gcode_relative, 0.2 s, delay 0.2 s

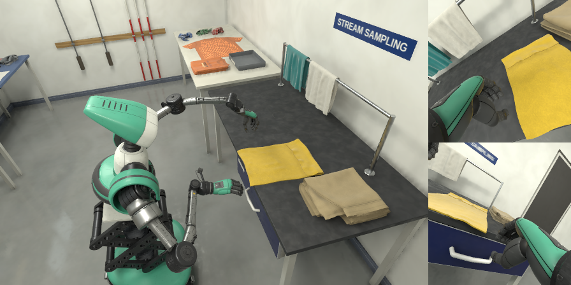R 532 -128 819, 63 3 -77, 75 -25 61, 28, tips 15 25 124, 21 68 125, 4 68 125, -12 69 122, -28 71 109. L 720 170 944, -3 -11 -99, -100 -8 4, 29, tips 15 -25 124, 21 -69 125, 4 -69 125, -12 -69 122, -27 -71 109. Base. Camera 267 -970 1830, 16 77 -62, 96 -25 -7

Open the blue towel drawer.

T1 G91 G1 X0.0 Y2.2 Z-8.9 A-2.2 B-2.7 C1.3 S28.3
T2 G91 G1 X2.8 Y-2.7 Z2.0 A0.7 B-0.9 C-1.7 S28.7
